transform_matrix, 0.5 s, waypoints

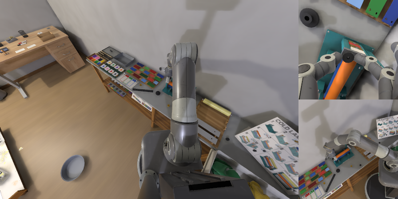R 728 -107 129, 9 -4 -99, 92 -39 10, 25, tips 0 -25 174, 30 95 176, 0 23 176, -30 95 176. Base. Camera 10 151 897, 54 -4 -84, -8 -100 0
matrix: 0.387 0.917 0.095 0.728 0.922 -0.385 -0.038 -0.107 0.001 0.102 -0.995 0.129; gripper: 0.025; thumb: 0.000 -0.025 0.174; index: 0.030 0.095 0.176; middle: 0.000 0.023 0.176; ring: -0.030 0.095 0.176
base: 0.000 0.000 0.000

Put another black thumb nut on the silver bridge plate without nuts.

matrix: 0.398 0.914 0.083 0.681 0.917 -0.397 -0.034 -0.108 0.002 0.090 -0.996 0.157; gripper: 0.037; thumb: 0.000 -0.031 0.176; index: 0.030 0.122 0.159; middle: 0.000 0.029 0.178; ring: -0.030 0.123 0.159
